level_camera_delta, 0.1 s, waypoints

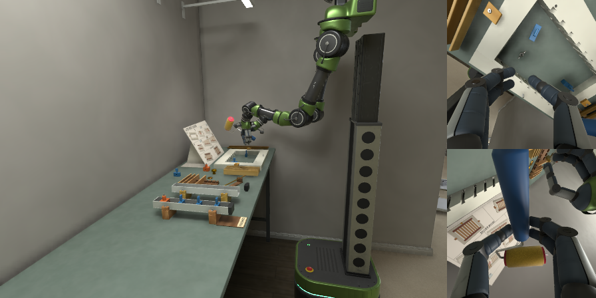R 139 315 1877, -76 27 -59, 25 -72 -65, 22, tips 0 -21 144, 12 18 146, -12 18 146. L 134 350 1699, 1 100 0, -35 0 94, 21, tips 0 20 145, 12 -19 147, -12 -19 146. Base. Camera 507, -1 23 97, 100 4 0

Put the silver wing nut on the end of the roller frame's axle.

R501500500500500500486t500530487i500473486m500473487 L503526498500500500499t500500500i500500500m500500500 B500500500
